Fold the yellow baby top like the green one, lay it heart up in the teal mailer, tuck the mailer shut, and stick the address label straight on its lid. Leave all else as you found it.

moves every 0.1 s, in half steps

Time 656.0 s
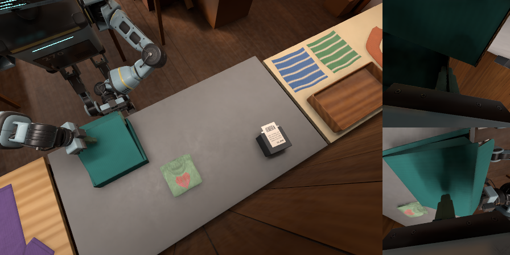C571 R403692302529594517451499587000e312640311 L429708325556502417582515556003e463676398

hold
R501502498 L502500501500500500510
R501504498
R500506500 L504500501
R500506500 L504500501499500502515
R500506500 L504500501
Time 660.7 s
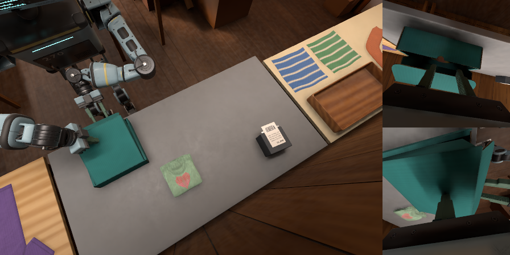C571 R402700304530594517451500587000e309644310 L398713334541553426587500549049e451687391

R499512504 L499500496
R499514504e500498500 L502498494
hold
hold
hold
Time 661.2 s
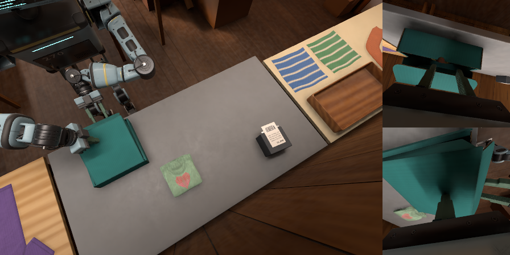C571 R402701304531594516451501587000e309644310 L398713334541554426587499549049e451687391

L500496500
L499498504496498501500
L496502507
L495502509
L497496508
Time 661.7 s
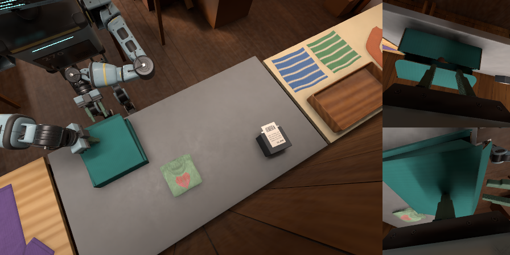C571 R401702305530594517451500587000e309644310 L397713335542552426587500549049e450688391

L499490504
L499484502
L499482502
L501484498
L502486494
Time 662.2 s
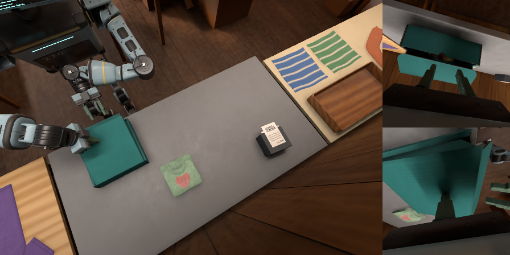C571 R401702305530594517451500587000e309644310 L397709335542552426587500549049e450687390

L505488491
L506492489e507486498
L508494490
L505496491
L504498495
